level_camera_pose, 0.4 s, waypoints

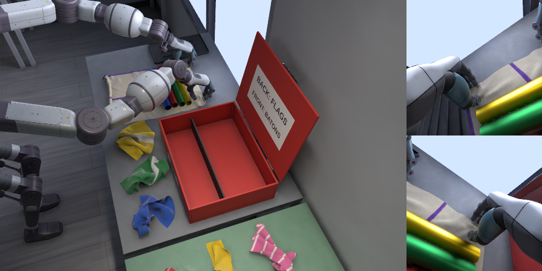R -18 1233 1237, 2 100 1, 94 -2 33, 31, tips 22 33 153, 30 84 154, 6 85 154. L -98 1233 1474, 2 100 1, -95 2 -32, 30, tips 21 -33 153, 30 -82 154, 6 -85 154. Base. Camera 1254, 0 78 63, 100 0 0
R495808559502600501594498533031t500500500i500500500m500500500 L476808619502600501405502468030t500500500i500500500m500500500 B500500500

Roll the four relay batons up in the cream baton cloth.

R495809559503600501594497533000t502526493i500483496m500490497 L475809618502600501405502468000t502476493i500517496m500510498
